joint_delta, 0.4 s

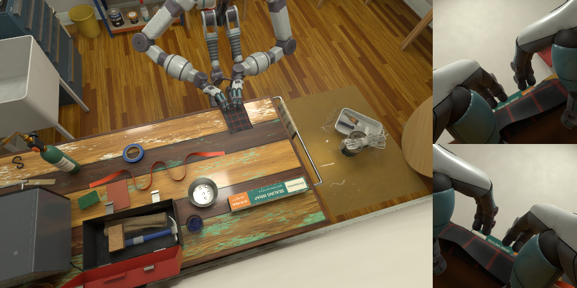R joints 25 55 -37 121 -76 -35 116, 621 -207 -11, 80 22 -56, 54 14 83, 80, tips 21 8 153, 30 108 155, 6 108 154. L joints 49 24 -70 113 -64 -57 86, 619 -126 -13, 80 -23 -56, -54 14 -83, 80, tips 21 -8 153, 30 -108 155, 5 -108 155. Torso joints 388. Base. Camera 1421 -489 1192, -43 13 -90, 28 96 0

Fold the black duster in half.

R494508506514513497490488t500507500i500495500m500494500 L497502503514507497487491t501494500i500502500m500505500 B500500500
